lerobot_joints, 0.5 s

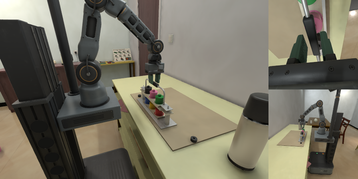R joints 5 7 126 0 47 85, 402 -30 963, 0 0 -100, -100 0 0, 30. Torso joints 486. Base. Camera 90 -632 1181, 28 89 -37, 95 -31 -4
{"j1.pos": 5.0, "j2.pos": 7.1, "j3.pos": 126.5, "j4.pos": 0.1, "j5.pos": 46.5, "j6.pos": 85.0, "grip.pos": 32, "t1.pos": 486.0, "forward.pos": 0.0, "left.pos": 0.0, "turn_left.pos": 0.0}

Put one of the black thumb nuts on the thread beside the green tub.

{"j1.pos": 17.3, "j2.pos": 9.1, "j3.pos": 118.4, "j4.pos": 0.6, "j5.pos": 53.0, "j6.pos": 62.5, "grip.pos": 42, "t1.pos": 486.0, "forward.pos": 0.0, "left.pos": 0.0, "turn_left.pos": 0.0}
